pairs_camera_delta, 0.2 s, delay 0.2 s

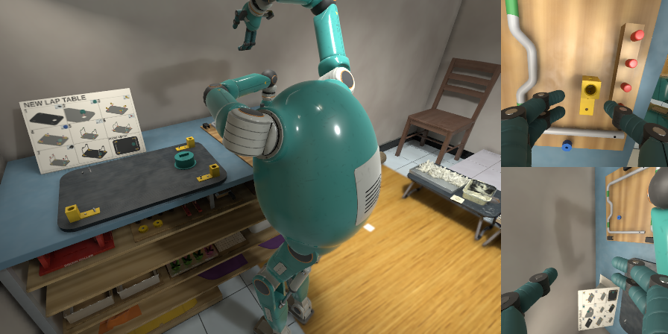R -41 -491 1003, -41 17 90, 34 94 -2, 69, tips 0 -44 145, 12 43 147, -12 43 147. L 81 -172 1240, 2 84 53, 60 42 -69, 49, tips 0 34 145, 12 -33 147, -12 -33 147. Base. Camera 1466, -1 -84 -54

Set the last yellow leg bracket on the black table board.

R: position x=-1 y=+0 z=+0 grip=+1 thumb thumb_x=+0 thumb_y=+0 thumb_z=+0 index index_x=+0 index_y=+0 index_z=+0 middle middle_x=+0 middle_y=+0 middle_z=+0 | L: position x=+14 y=+4 z=+6 rotation rx=+0.1 ry=+1.9 rz=+1.1 grip=+1 index index_x=+0 index_y=+0 index_z=+0 middle middle_x=+0 middle_y=+0 middle_z=+0 | base forward=+0 left=+0 turn_left=+0.0
